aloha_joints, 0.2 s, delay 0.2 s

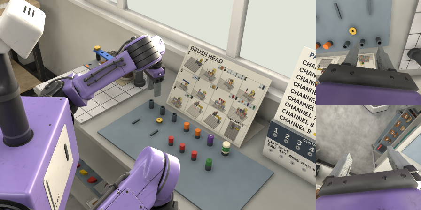R joints 150 52 57 121 -17 -109 93, 380 -188 334, 0 0 -100, 0 100 0, 94. L joints 119 11 -66 94 80 -73 -40, 343 632 139, 0 0 -100, -50 86 0, 47. Torso joints 748. Base. Camera 398 -591 1001, -3 79 -61, 100 3 0
[2.076, 0.189, -1.160, 1.632, 1.400, -1.281, -0.698, 0.50, 2.623, 0.910, 0.996, 2.109, -0.302, -1.895, 1.616, 1.00, 0.748, 0.000, 0.000, 0.000]

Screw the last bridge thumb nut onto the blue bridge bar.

[1.957, 0.157, -1.043, 1.579, 1.454, -1.196, -0.306, 0.50, 2.625, 0.910, 0.996, 2.109, -0.300, -1.897, 1.617, 1.00, 0.748, 0.000, 0.000, 0.000]
